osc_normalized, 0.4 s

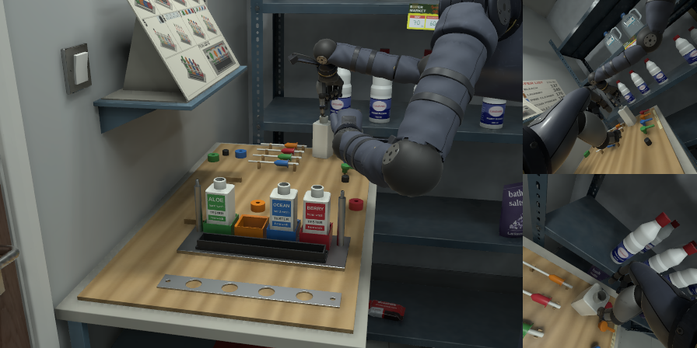R 683 -184 170, 0 0 -100, 45 -89 0, 33, tips 15 13 124, 15 80 125, 6 44 75, -10 40 66, -22 39 59. L 399 92 197, 44 -63 -64, -37 52 -77, 24, tips 15 -20 124, 15 -74 126, 7 -43 74, -10 -40 66, -22 -39 60. Base. Camera -342 1260 610, 63 -70 -35, -75 -67 -1

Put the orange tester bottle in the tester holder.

[0.002, 0.001, -0.166, -0.004, -0.013, 0.014, 0.51, 0.000, 0.044, 0.000, 0.005, -0.054, 0.000, 0.000, 0.000, 0.000, 0.000, 0.000, 0.000, 0.000, 0.000, 0.000, 0.001, -0.004, -0.002, 0.000, 0.000, 0.000, 0.51, 0.000, 0.000, 0.000, 0.000, 0.000, 0.000, 0.000, 0.000, 0.000, 0.000, 0.000, 0.000, 0.000, 0.000, 0.000, 0.000, 0.000, 0.000]
